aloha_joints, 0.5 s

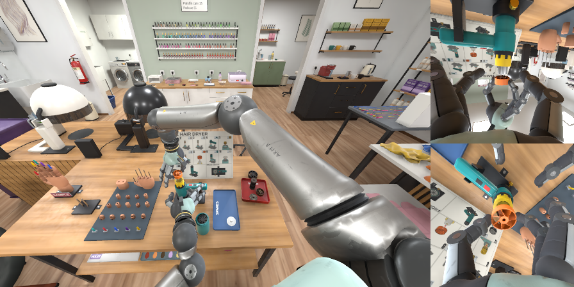R joints 104 2 -122 58 -71 29 34, 644 -61 200, -2 -1 -100, -38 92 0, 35, tips 0 -25 143, 23 78 145, 0 28 146, -23 78 145. L joints 16 6 -71 105 69 -42 -98, 557 -52 157, 93 -11 -34, 13 99 1, 61, tips 0 40 145, 23 -101 131, 0 -39 147, -23 -101 131. Torso joints 767. Base. Head -24 36. Camera 135 -35 729, 74 -32 -59, -40 -92 0
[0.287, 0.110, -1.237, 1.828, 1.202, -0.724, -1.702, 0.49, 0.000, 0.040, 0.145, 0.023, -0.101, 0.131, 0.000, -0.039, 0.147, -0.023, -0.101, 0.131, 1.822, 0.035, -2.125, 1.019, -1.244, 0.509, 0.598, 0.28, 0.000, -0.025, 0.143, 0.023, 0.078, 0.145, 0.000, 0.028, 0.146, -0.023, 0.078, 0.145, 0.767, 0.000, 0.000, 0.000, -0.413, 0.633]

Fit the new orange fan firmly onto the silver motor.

[0.287, 0.110, -1.237, 1.828, 1.201, -0.724, -1.701, 0.49, 0.000, 0.040, 0.145, 0.023, -0.103, 0.128, 0.000, -0.039, 0.147, -0.023, -0.103, 0.129, 1.821, 0.034, -2.126, 1.019, -1.244, 0.509, 0.597, 0.43, 0.000, -0.036, 0.144, 0.023, 0.093, 0.136, 0.000, 0.035, 0.146, -0.023, 0.095, 0.135, 0.767, 0.000, 0.000, 0.000, -0.410, 0.633]
